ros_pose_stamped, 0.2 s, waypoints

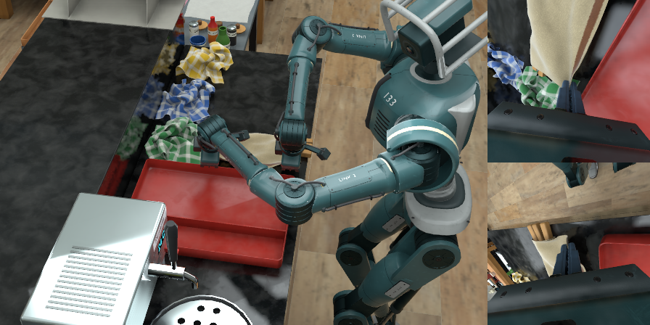R 349 49 46, 0 -49 -87, 1 87 -49, 2. L 574 69 47, 14 -48 -86, -8 86 -50, 2. Base. Camera 285 1518 1359, 10 -74 -67, -99 -14 1
right_pose: {position: {x: 0.3488, y: 0.0490, z: 0.0459}, orientation: {x: 0.003, y: 0.967, z: -0.254, w: 0.000}}
right_gripper: {position: 0.0018}
left_pose: {position: {x: 0.5742, y: 0.0693, z: 0.0467}, orientation: {x: -0.056, y: 0.964, z: -0.255, w: 0.058}}
left_gripper: {position: 0.0020}
base: {forward: 0.0000, left: 0.0000, turn_left: 0.000}

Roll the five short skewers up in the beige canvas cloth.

right_pose: {position: {x: 0.3491, y: 0.0442, z: 0.0475}, orientation: {x: 0.003, y: 0.967, z: -0.254, w: 0.000}}
right_gripper: {position: 0.0148}
left_pose: {position: {x: 0.5740, y: 0.0657, z: 0.0478}, orientation: {x: -0.058, y: 0.964, z: -0.253, w: 0.056}}
left_gripper: {position: 0.0151}
base: {forward: 0.0000, left: 0.0001, turn_left: 0.000}
